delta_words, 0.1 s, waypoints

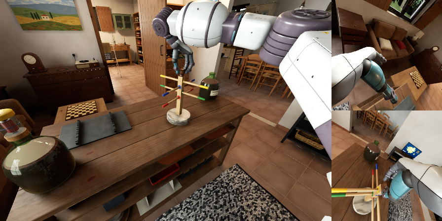R 93 184 707, 0 100 -1, 92 0 39, 29, tips 21 33 153, 34 82 154, 8 84 154. L -692 166 110, -2 51 86, 93 -31 21, 119, tips 21 14 152, 30 -130 154, 6 -130 154. Base. Camera 524, 0 55 84, 100 0 0

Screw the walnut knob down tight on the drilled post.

R left 1 down 2 tipaway 0 open 12t500493500i500507500m501507500 L away 1 tipaway 0i500500500m500500500 B500501500
